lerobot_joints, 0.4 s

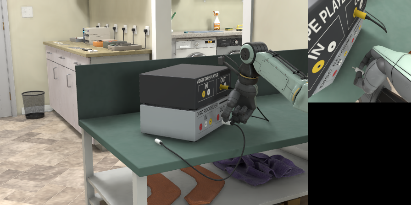R joints 13 -10 125 -1 -100 71, 448 -44 59, 16 54 -83, 22 -84 -50, 1, tips 24 41 128, 24 68 131, 8 54 75, -13 52 67. Torso joints 802. Base. Camera -369 1043 440, 72 -66 -22, -68 -73 -2
{"j1.pos": 13.3, "j2.pos": -9.8, "j3.pos": 125.1, "j4.pos": -0.5, "j5.pos": -99.6, "j6.pos": 71.1, "grip.pos": 1, "thumb_x.pos": 23.5, "thumb_y.pos": 40.9, "thumb_z.pos": 128.3, "index_x.pos": 24.4, "index_y.pos": 68.2, "index_z.pos": 130.5, "middle_x.pos": 8.0, "middle_y.pos": 54.0, "middle_z.pos": 75.1, "ring_x.pos": -13.4, "ring_y.pos": 51.8, "ring_z.pos": 66.9, "t1.pos": 801.6, "forward.pos": 0.0, "left.pos": 0.0, "turn_left.pos": 0.0}

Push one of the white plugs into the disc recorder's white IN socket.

{"j1.pos": 11.3, "j2.pos": -5.6, "j3.pos": 118.4, "j4.pos": 0.3, "j5.pos": -96.7, "j6.pos": 68.8, "grip.pos": 0, "thumb_x.pos": 24.4, "thumb_y.pos": 45.2, "thumb_z.pos": 126.3, "index_x.pos": 24.9, "index_y.pos": 64.2, "index_z.pos": 128.5, "middle_x.pos": 8.0, "middle_y.pos": 54.0, "middle_z.pos": 75.0, "ring_x.pos": -13.4, "ring_y.pos": 51.9, "ring_z.pos": 66.9, "t1.pos": 801.6, "forward.pos": 0.0, "left.pos": 0.0, "turn_left.pos": 0.0}
